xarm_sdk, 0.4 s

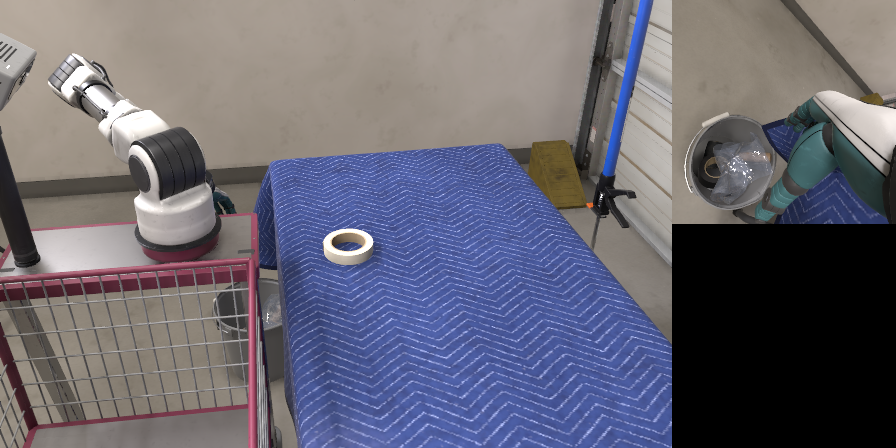R 789 -131 576, -26 -19 -95, 94 -27 -21, 96, tips 15 -12 123, 21 106 124, 4 107 125, -13 107 122. Camera -902 -307 1596, 85 -9 -52, -11 -99 -2
arm.set_servo_cartesian([788.8, -130.6, 576.4, -167.6, 14.2, 77.0])
arm.set_gripper_position(850)
arm.move_thumb(15.0, -12.5, 122.9)
arm.move_index(21.1, 106.0, 124.1)
arm.move_middle(3.6, 106.6, 125.4)
arm.move_ring(-12.5, 107.0, 122.0)

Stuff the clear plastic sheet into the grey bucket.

arm.set_servo_cartesian([789.0, -130.5, 581.4, -167.2, 15.5, 77.2])
arm.move_thumb(15.1, -12.7, 122.9)
arm.move_index(21.1, 105.9, 124.2)
arm.move_middle(3.6, 106.8, 125.4)
arm.move_ring(-12.5, 107.2, 121.9)
